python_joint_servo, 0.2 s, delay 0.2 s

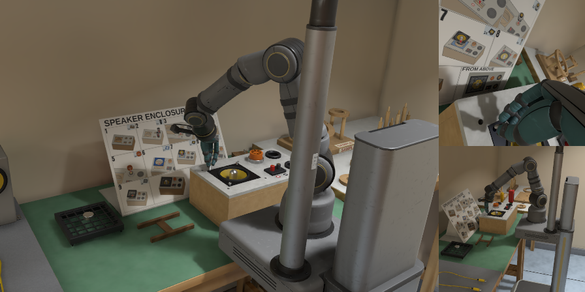R joints -47 12 -24 120 -38 53 107, 422 52 154, -6 0 -100, 49 -87 -4, 3, tips 13 31 105, 20 46 105, 5 48 106. Torso joints 577. Base. Camera -615 758 729, 75 -54 -38, -56 -82 5
arm.servo_j([-0.814, 0.217, -0.426, 2.102, -0.671, 0.932, 1.868])
arm.gripper.move(0.003)
arm.move_thumb(0.013, 0.031, 0.105)
arm.move_index(0.020, 0.046, 0.105)
arm.move_middle(0.005, 0.048, 0.106)
torso.move(0.577)
base.move(0.000, 0.000, 0.000)

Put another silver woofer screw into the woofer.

arm.servo_j([-0.816, 0.228, -0.423, 2.106, -0.668, 0.924, 1.876])
arm.gripper.move(0.000)
arm.move_thumb(0.013, 0.034, 0.103)
arm.move_index(0.020, 0.044, 0.105)
arm.move_middle(0.005, 0.046, 0.105)
